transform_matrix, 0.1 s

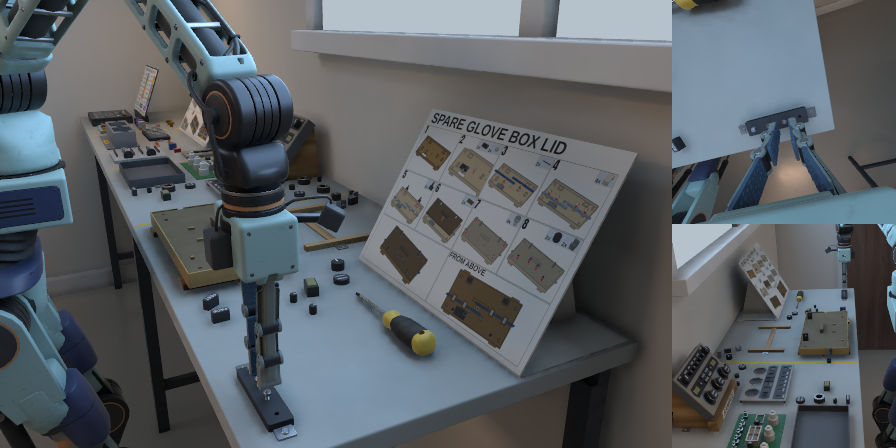R 263 -559 57, 0 0 -100, 0 -100 0, 18. Base. Camera 87 -1110 422, 41 85 -33, 90 -44 -1
matrix: 1.000 -0.005 0.004 0.263 -0.005 -1.000 0.002 -0.559 0.004 -0.002 -1.000 0.057; gripper: 0.018
base: 0.000 0.000 0.000

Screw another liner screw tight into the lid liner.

matrix: 1.000 -0.006 0.004 0.263 -0.006 -1.000 0.001 -0.559 0.004 -0.001 -1.000 0.056
